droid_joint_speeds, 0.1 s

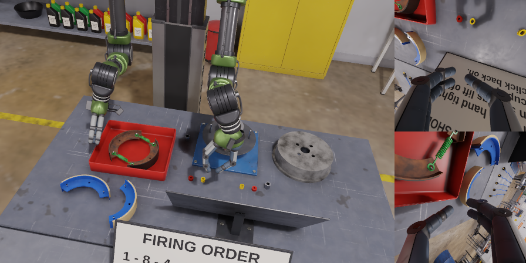R joints -11 -2 116 -15 -111 -10, 534 -178 964, 69 1 -73, 68 35 64, 24, tips 0 -21 146, 12 20 146, -12 20 147. L joints 3 23 98 -25 -109 -92, 628 257 1026, 26 -27 -93, -9 95 -30, 16, tips 0 17 145, 12 -17 147, -12 -16 146. Torso joints 701. Base. Camera 1348 260 1821, -74 -7 -67, -16 98 7

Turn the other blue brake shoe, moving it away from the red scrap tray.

[0.03, 0.49, -0.52, 0.83, -0.03, 1.32, 0.81, 0.000, 0.000, 0.000, 0.000, 0.000, 0.000, 0.000, 0.000, 0.000, 0.00, 0.00, 0.00, 0.00, 0.00, 0.00, 0.87, 0.000, 0.000, 0.000, 0.000, 0.000, 0.000, 0.000, 0.000, 0.000, 0.000, 0.000, 0.000, 0.00]
